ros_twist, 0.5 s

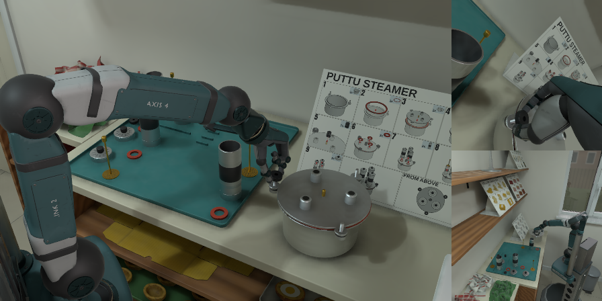R 522 40 145, 5 -17 -98, 95 31 0, 12, tips 15 28 124, 15 66 125, 7 44 67. Base. Camera 60 -690 781, 35 75 -56, 90 -43 -2

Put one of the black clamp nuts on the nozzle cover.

twist: {linear: {x: 0.001, y: 0.000, z: -0.017}, angular: {x: 0.00, y: 0.00, z: 0.00}}
gripper: {position: 0.000}
thumb: {thumb_x: 0.000, thumb_y: 0.000, thumb_z: 0.000}
index: {index_x: 0.000, index_y: 0.000, index_z: 0.000}
middle: {middle_x: 0.000, middle_y: 0.000, middle_z: 0.000}
cmd_vel: {linear: {x: 0.000, y: 0.000}, angular: {z: 0.000}}
